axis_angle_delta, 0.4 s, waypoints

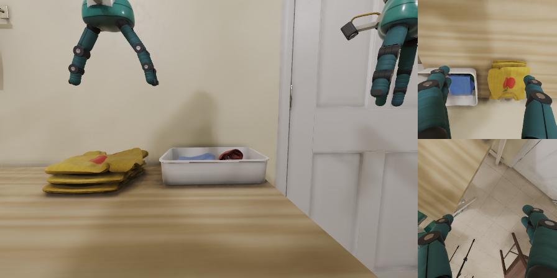R 492 -295 997, 5 10 -99, 65 -76 -4, 124, tips 0 -71 146, 12 70 147, -12 70 147. L 542 185 1035, 5 0 -100, -1 100 0, 126, tips 0 75 146, 12 -74 147, -12 -74 147. Base. Head 0 6. Camera 185 0 951, 99 0 -10, 0 -100 0

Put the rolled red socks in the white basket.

right position: 0.0 0.0 0.0; gripper: 12.6; thumb: 0.0 -0.4 0.0; index: 0.0 0.4 0.0; middle: 0.0 0.3 0.0
left position: -0.1 0.1 0.1; rotation: 0.33 0.94 0.11 0.4; thumb: 0.0 0.0 0.0; index: 0.0 0.1 0.0; middle: 0.0 0.0 0.0
base: 0.0 0.0 0.0
